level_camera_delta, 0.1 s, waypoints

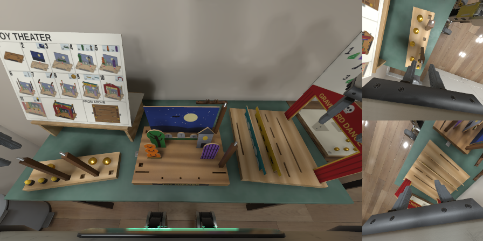R 367 246 173, 0 100 -1, -70 0 71, 60. L -405 292 130, 0 100 0, 14 0 -99, 32. Base. Head 0 52. Camera 528, 0 79 61, 100 0 0

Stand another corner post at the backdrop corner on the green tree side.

R500500500501501499500 L500540500 B500500500 E498496
